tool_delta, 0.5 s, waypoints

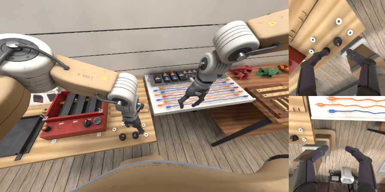R 219 406 271, 0 100 -1, 99 1 14, 45, tips 0 -31 146, 0 30 146. L -58 502 189, -1 100 -1, 84 0 -55, 52, tips 0 34 146, 0 -34 147. Base. Camera 1454, 0 77 64, 100 0 0

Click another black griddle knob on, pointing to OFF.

R500499500500500500499t500500500i500500500 L502503595500501502499t500500501i500500500
